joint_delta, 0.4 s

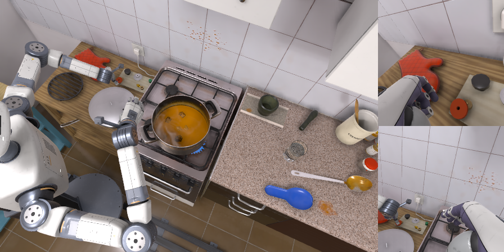R joints 94 41 -73 117 89 -48 49, 459 37 433, -14 53 -84, 75 61 26, 96, tips 15 -12 123, 21 106 124, 4 106 125, -13 107 122, -28 104 102. L joints 72 71 -99 101 42 -84 143, 496 508 82, 24 3 -97, 9 -100 -1, 32, tips 15 -14 109, 16 -79 109, 6 -43 74, -10 -40 66, -22 -39 59. Torso joints 664. Base. Camera 427 -516 1326, 24 38 -89, 89 -46 5

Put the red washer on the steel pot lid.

R500500500500500500500500t500500500r500500500 L494468478410507543544501t500500500i500500500m500500500r500500500l500500500 B500500500
